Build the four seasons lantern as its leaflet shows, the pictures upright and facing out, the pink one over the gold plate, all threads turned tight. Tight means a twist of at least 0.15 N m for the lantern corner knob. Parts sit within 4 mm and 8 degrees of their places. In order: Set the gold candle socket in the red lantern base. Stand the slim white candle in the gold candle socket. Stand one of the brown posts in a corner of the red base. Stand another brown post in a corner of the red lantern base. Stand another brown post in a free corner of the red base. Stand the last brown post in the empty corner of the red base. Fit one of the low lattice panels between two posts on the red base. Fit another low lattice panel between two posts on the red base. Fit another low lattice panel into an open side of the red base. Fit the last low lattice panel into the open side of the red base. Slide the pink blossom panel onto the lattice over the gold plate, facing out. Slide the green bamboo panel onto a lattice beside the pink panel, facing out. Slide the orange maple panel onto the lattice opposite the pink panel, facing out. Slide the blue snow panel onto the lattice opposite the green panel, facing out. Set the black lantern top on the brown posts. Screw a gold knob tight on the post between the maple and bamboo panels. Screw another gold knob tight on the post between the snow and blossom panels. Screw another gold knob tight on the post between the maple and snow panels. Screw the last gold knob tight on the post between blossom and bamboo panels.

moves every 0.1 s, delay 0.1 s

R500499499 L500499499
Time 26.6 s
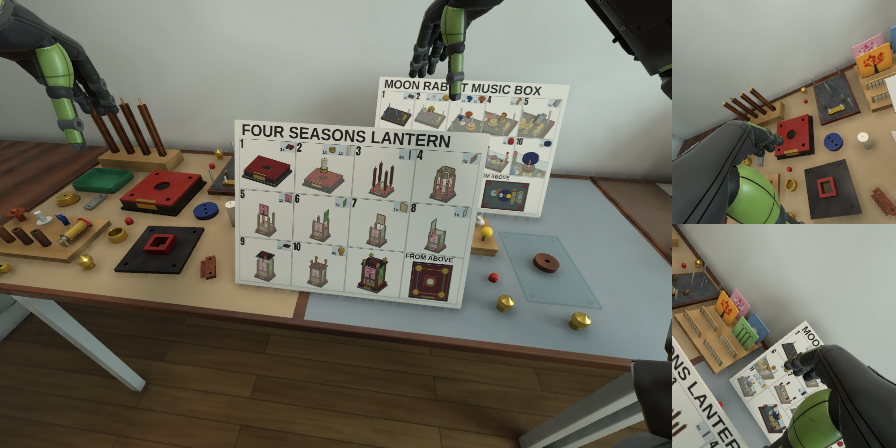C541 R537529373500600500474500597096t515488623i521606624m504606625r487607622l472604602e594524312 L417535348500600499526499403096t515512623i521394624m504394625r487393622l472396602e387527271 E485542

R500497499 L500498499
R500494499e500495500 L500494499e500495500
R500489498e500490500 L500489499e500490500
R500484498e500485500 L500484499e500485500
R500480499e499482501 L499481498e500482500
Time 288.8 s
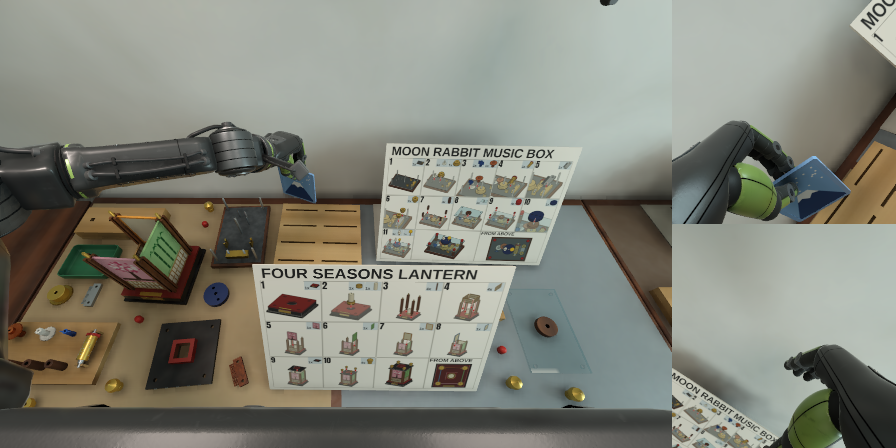C555 R572525362500600499500501600096t515488623i521606624m504606625r487607622l472604602e611521289 L471613370508598519458520412000t515462624i523447625m506447625r490458556l478458551e393554300 E500555

L452478481499517500500
L455480482499516500500e472472468
L458480484500515500500
L459480485500514500500
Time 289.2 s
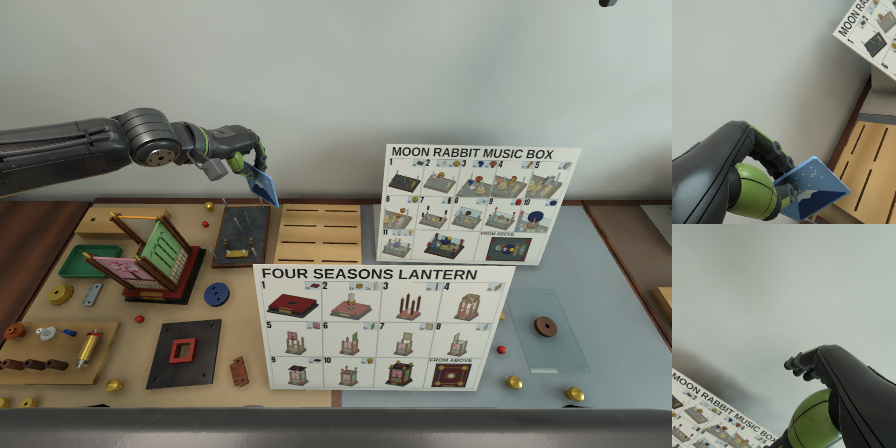C555 R572525362500600499500501600096t515488623i521606624m504606625r487607622l472604602e611521289 L452606363513598515438520424000t515462624i523447625m506447625r490458556l478458551e380544285 E500555

L459482484499515500500e481507469
L458481483499516500500
L455480481500517500500
L453477481500517500500
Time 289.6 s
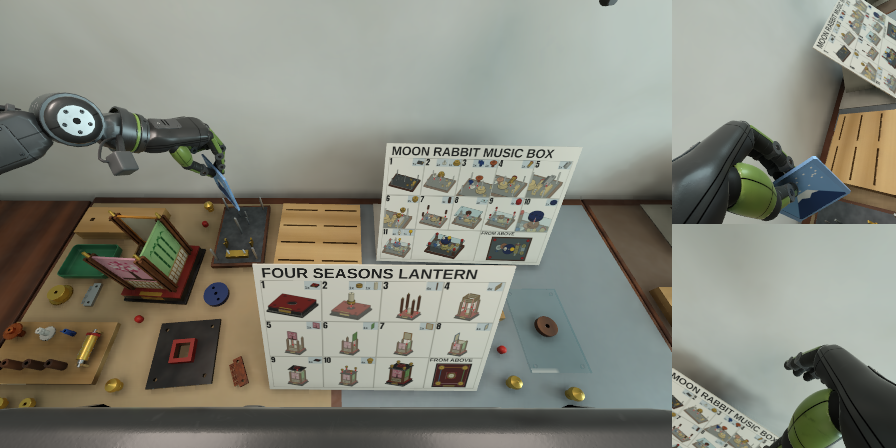C555 R572525362500600499500501600096t515488623i521606624m504606625r487607622l472604602e611521290 L434597355516598512423520440000t515462624i523447625m506447625r490458556l478458551e372546271 E500555

L453477480500517500500
L453478480499518500500
L453480481499518501500
L452481481499517501500
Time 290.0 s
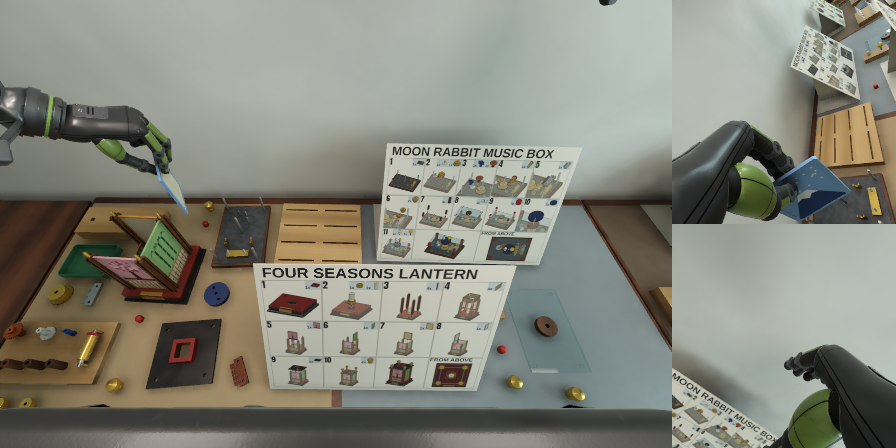C555 R572525362500600499500501600096t515488623i521606624m504606625r487607622l472604602e611521290 L414588347519598508410521461000t515462624i523447625m506447625r490458556l478458551e369546264 E500555

L451483480499517501500
L450486479499518501500e502495506
L451491480499517501500e504494511
L454498481499516501500
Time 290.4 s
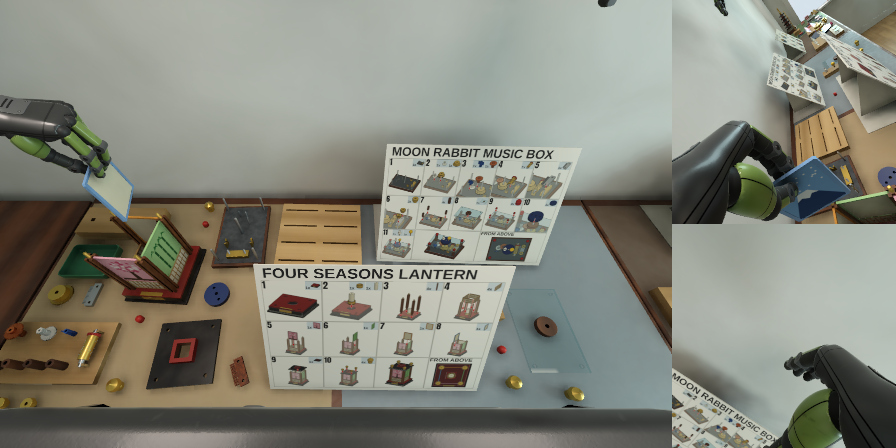C555 R572525363500600499500501600096t515488623i521606624m504606625r487607622l472604602e611521290 L393582339521598503403521485000t515462624i523447625m506447625r490458556l478458551e369545265 E500555

L462508484499515501500
L471515488499513501500
L483521492499510501500
L492520495499507501500
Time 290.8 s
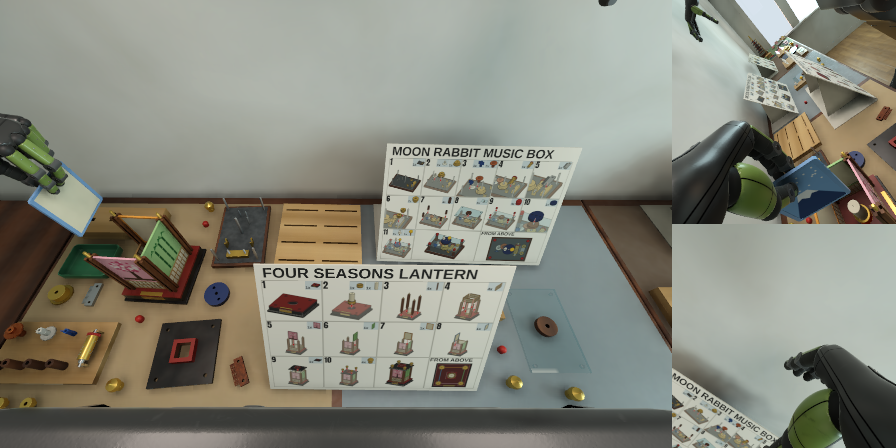C555 R572525363500600499500501600096t515488623i521606624m504606625r487607622l472604602e611521290 L380588334521598500402521503000t515462624i523447625m506447625r490458556l478458551e371546270 E500555

L498511498499504501500
hold
hold
L501498498500500501500
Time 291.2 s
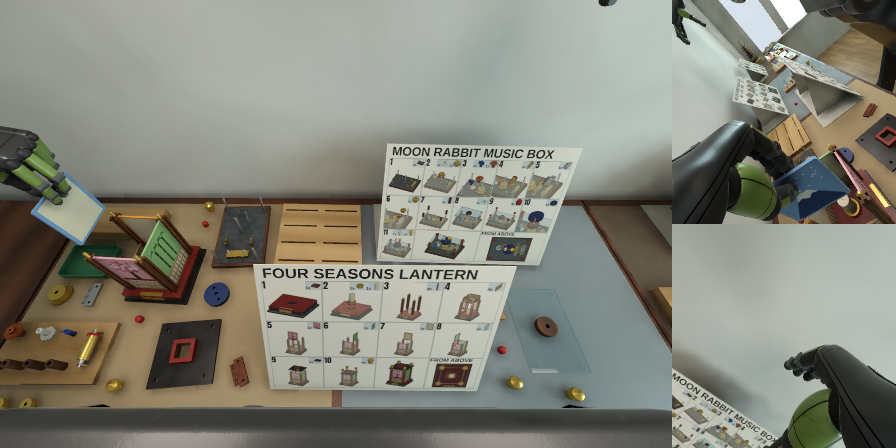C555 R572525362500600499500501600096t515488623i521606624m504606625r487607622l472604602e611521290 L380591333521598498402521506000t515462624i523447625m506447625r490458556l478458551e372547271 E500555

hold
L501501499
L502506499499500502500
L503510499498500503500
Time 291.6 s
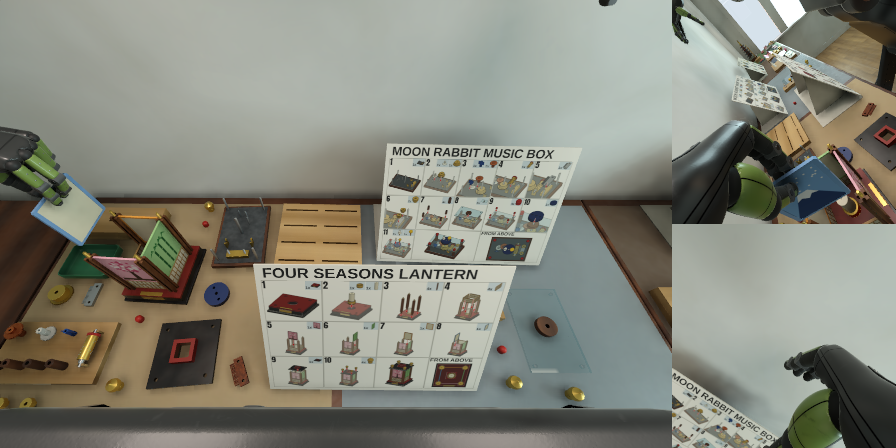C555 R572525362500600499500501600096t515488623i521606624m504606625r487607622l472604602e611521290 L379591333520598498402520506000t515462624i523447625m506447625r490458556l478458551e372547271 E500555

L502514499
L501513499
L501507498t500487495m500504498r499499500
L501501499
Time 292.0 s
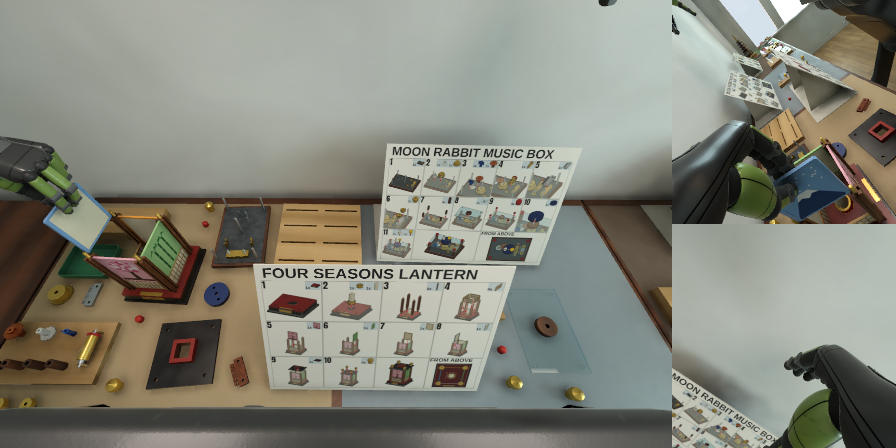C555 R572525362500600499500501600096t515488623i521606624m504606625r487607622l472604602e611521290 L380597333518598496402518506000t515462624i523447625m506447625r490458556l478458551e372549271 E500555

hold
hold
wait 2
L503498499
hold
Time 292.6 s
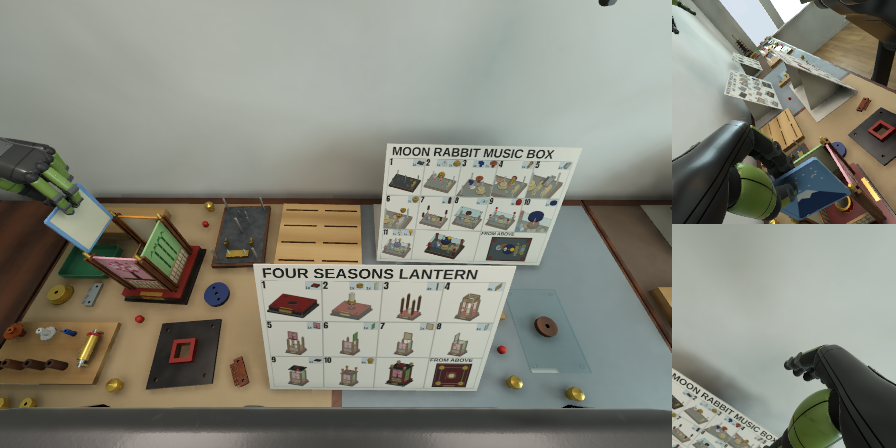C555 R572525362500600499500501600096t515488623i521606624m504606625r487607622l472604602e611521290 L380597333518598496402518506000t514461624i523447625m507446625r490457556l478458551e372549272 E500555

L502498498
hold
hold
L501499499
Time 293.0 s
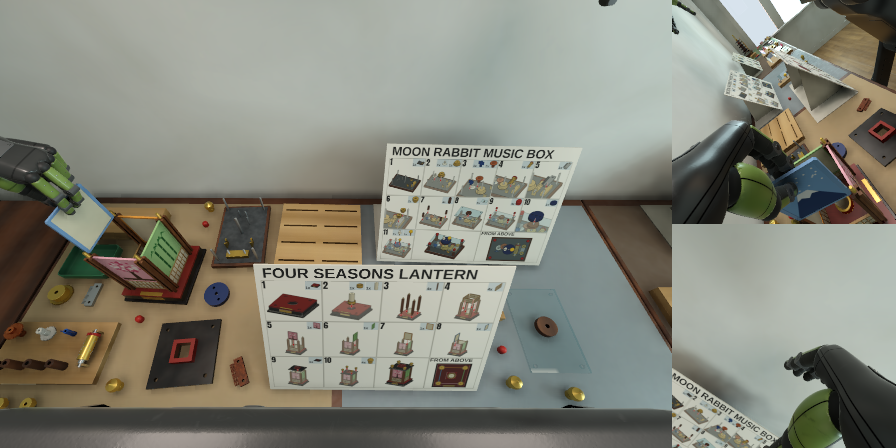C555 R572525362500600499500501600096t515488623i521606624m504606625r487607622l472604602e611521290 L380597333517598496402518506000t514461624i523447625m507446625r490457556l478458551e372549271 E500555

L501499499500498500500
L500499499500497499500
L499499499500497499500
L499499499500497499500
hold
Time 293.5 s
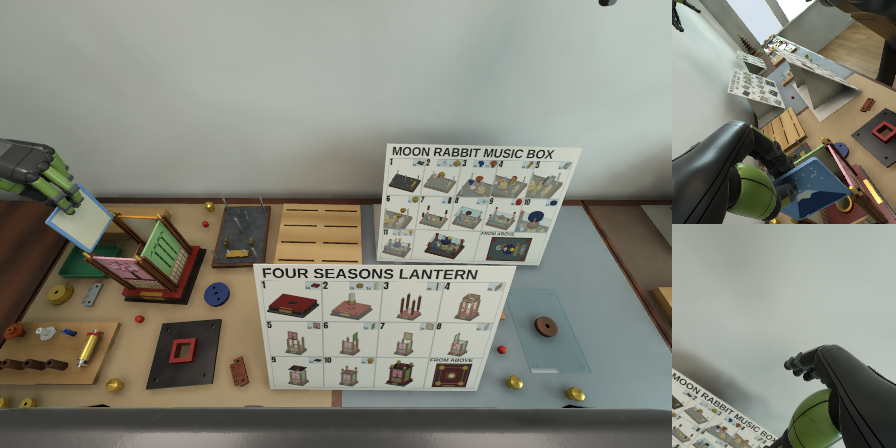C555 R572525362500600499500501600096t515488623i521606624m504606625r487607622l472604602e611521290 L380597333519598497402519503000t514461624i523447625m507446625r490457556l478458551e372549271 E500555

L501498499
hold
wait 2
L501500499500501500500
L501504499
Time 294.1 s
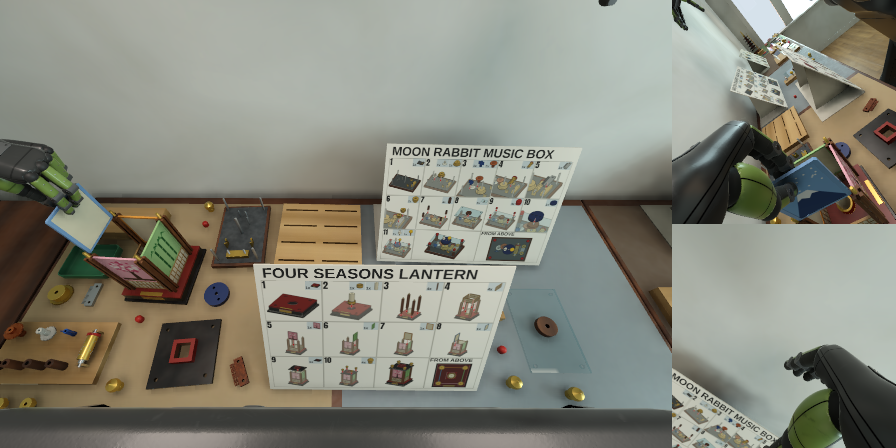C555 R572525362500600499500501600096t515488623i521606624m504606625r487607622l472604602e611521290 L380597333519598497402519501000t514461624i523447625m507446625r490457556l478458551e372549271 E500555

L501508499t501488496m499505498
L501506499
hold
hold
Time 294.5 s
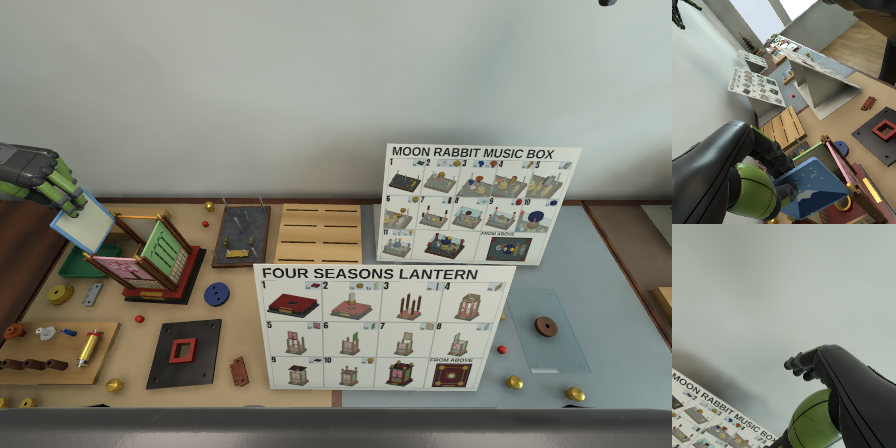C555 R572525362500600499500501600096t515488623i521606624m504606625r487607622l472604602e611521290 L380600333519598497402519502000t514461624i523447625m506446625r490457556l478458551e372550271 E500555

hold
L501511498
L501525498e502505505
L501531499
